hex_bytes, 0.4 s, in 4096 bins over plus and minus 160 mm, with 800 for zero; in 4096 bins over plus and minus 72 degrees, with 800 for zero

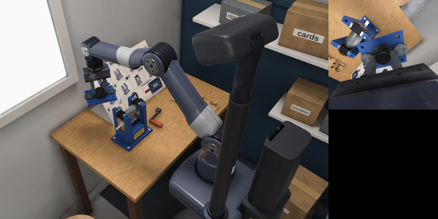R -293 890 1081, 0 100 0, -94 0 -35, 39. Base. Camera 1171, 0 68 73, 100 0 0

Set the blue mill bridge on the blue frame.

99E5188327FE7FD636BE4800800800
